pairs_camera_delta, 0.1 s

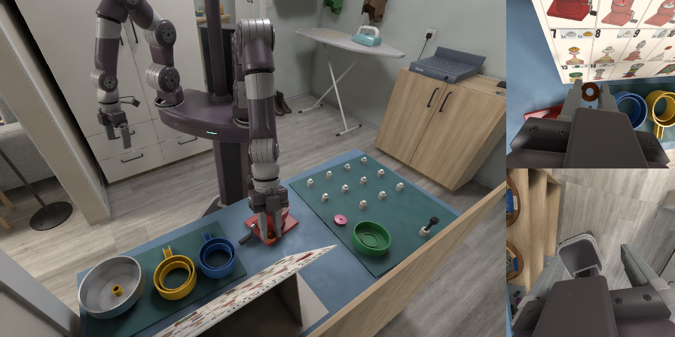R -508 -106 963, -7 83 55, -81 -37 45, 94. L 47 172 682, 9 97 22, -95 15 -28, 29. Base. Camera 740, -1 -77 -64

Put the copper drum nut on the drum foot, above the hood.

R: position x=+0 y=+0 z=+0 rotation rx=-0.1 ry=+0.0 rz=+0.0 | L: position x=-1 y=-41 z=+15 rotation rx=+0.4 ry=-1.7 rz=-2.8 grip=-9 | base forward=+0 left=+0 turn_left=+0.0
